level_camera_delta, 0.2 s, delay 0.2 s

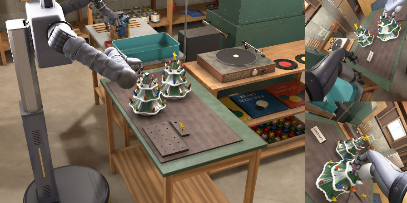R -86 1014 1958, 34 94 -4, 71 -23 67, 3, tips 15 37 124, 24 55 126, 6 57 125, -10 43 57, -22 41 52. L -249 885 2309, 1 100 0, -97 1 25, 34, tips 15 -22 124, 24 -71 125, 6 -71 125, -10 -40 66, -21 -39 59. Base. Camera 2037, 0 52 86, 100 1 0

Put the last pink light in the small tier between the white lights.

R506498507500500500497t501509497i499497499m500496498r500500500l500500500 L500500500500500500501t500500500m500500500r500500499l500500500 B500500500
